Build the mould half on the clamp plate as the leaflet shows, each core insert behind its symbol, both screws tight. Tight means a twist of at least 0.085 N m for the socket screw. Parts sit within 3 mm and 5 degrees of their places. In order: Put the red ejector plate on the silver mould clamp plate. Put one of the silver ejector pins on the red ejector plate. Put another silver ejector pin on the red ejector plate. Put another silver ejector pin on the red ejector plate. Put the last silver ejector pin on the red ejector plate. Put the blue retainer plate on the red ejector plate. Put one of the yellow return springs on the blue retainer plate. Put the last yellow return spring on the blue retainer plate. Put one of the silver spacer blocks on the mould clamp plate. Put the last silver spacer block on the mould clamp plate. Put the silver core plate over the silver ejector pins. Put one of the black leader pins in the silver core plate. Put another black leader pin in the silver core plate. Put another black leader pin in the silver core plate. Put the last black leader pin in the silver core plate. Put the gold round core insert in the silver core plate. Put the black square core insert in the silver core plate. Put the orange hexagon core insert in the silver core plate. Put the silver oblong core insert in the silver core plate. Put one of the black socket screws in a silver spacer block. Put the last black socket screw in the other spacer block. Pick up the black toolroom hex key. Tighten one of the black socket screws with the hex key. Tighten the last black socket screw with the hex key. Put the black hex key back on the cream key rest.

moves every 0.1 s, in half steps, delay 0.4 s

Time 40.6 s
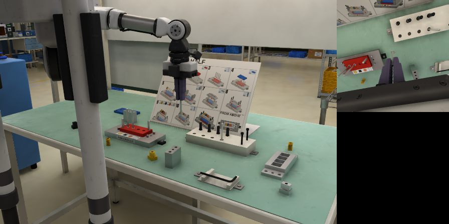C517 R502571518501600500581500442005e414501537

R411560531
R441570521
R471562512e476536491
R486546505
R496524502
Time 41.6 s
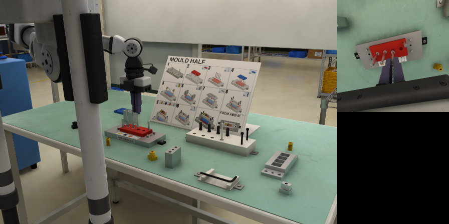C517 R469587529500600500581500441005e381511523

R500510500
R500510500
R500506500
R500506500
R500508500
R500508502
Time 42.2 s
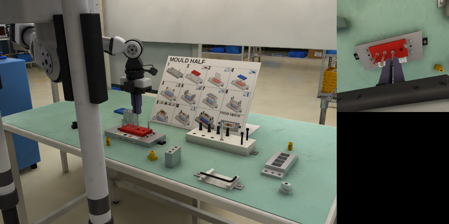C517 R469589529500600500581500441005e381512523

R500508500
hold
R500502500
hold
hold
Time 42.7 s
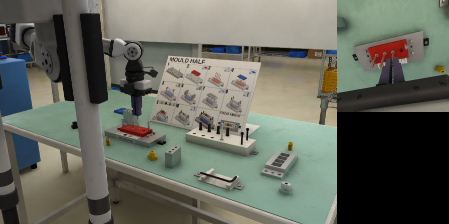C517 R469590530500600500581500441005e381512523

R500500500500500500510
R500500500500500500508
hold
hold
hold
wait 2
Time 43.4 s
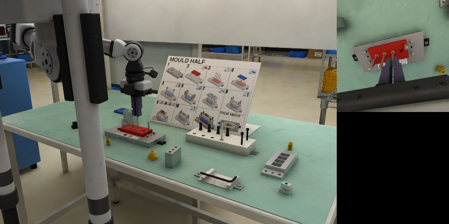C517 R469590530500600500581500441015e381513523

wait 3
R500482500
R500464500
R504448498
R512444493500500500509
R545452482
R579466470
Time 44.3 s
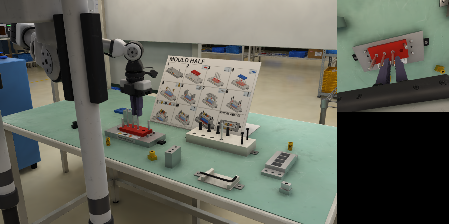C517 R469588530500600500581500441013e381511523

R608480458
R620488454
R626494451e637500559
R626500451e641504547
R626504451
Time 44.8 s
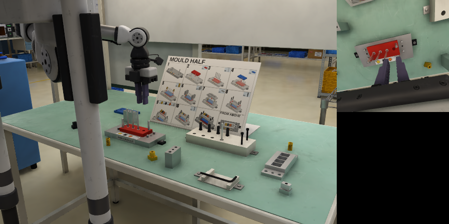C517 R480577525500600500581500441022e394505530

R624508451
R624510451
R622514452
R614520456
R598524463
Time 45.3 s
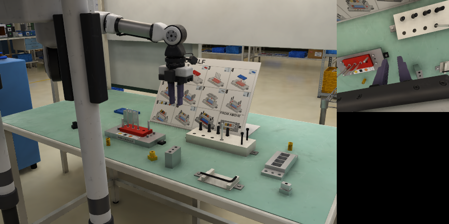C517 R511577513499600500581501441022e430504540

R569526474
R541524484498500498500
R518516493
hold
hold
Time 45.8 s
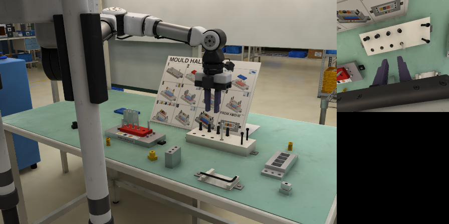C517 R539581503499600500581501441022e459508538

hold
R502516502502500500500
R502530502
R502538500
R500536500
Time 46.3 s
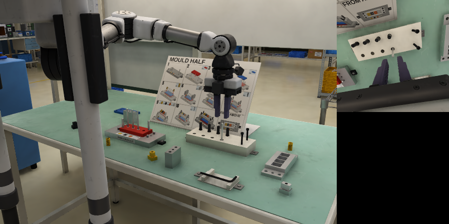C517 R542584501500600500581500441022e461509538

R500532500
R500528500
R502518500
hold
hold
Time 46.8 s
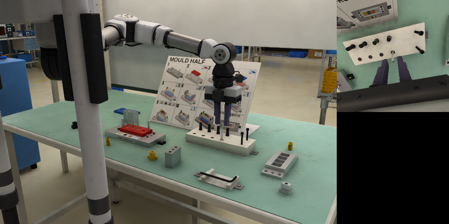C517 R542592501500600500581501442022e463513538

R498500500500500500478
hold
hold
hold
hold
hold
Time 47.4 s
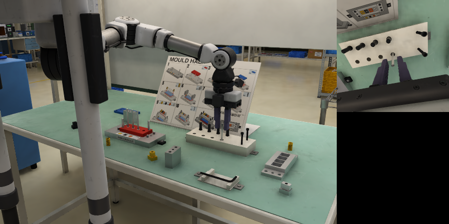C517 R542594501500600500581501441020e463514538

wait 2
R500482500
R500464500e494488500
R494448498
R482446497
R450452495
R416466494
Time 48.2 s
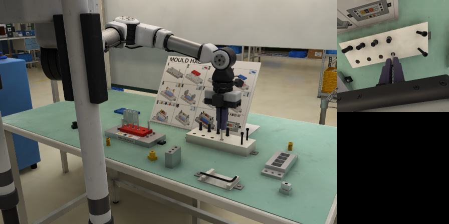C517 R542594501500600500581501441005e463514538

R388480500
R374490507
R369496519
R369500529
R374504543
